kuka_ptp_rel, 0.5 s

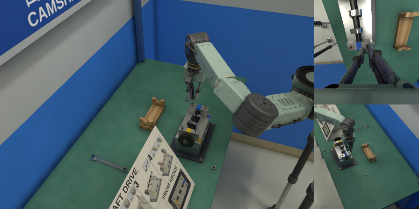R joints -66 111 76 116 65 93 -138, 633 22 181, 0 0 -100, 100 -9 0, 11. Torso joints 619. Base. Camera 418 909 945, 29 -68 -67, -93 -37 -3

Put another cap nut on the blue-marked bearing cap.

PTP_REL {A1 0.22, A2 -0.63, A3 1.17, A4 0.71, A5 1.11, A6 -0.90, A7 -0.97}
GRIP(0.0)
